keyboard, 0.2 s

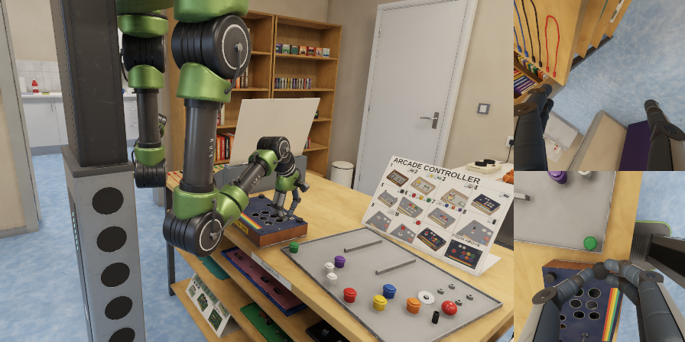R 111 433 953, 1 100 -1, -74 0 -67, 14, tips 0 -16 144, 12 15 146, -12 15 146. L -484 425 1406, -17 83 53, -50 39 -78, 126, tips 0 75 145, 12 -74 147, -12 -74 147. Base. Camera 1366, 1 29 96, 100 -4 0

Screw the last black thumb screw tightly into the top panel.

R> a33 w12 q4 x14
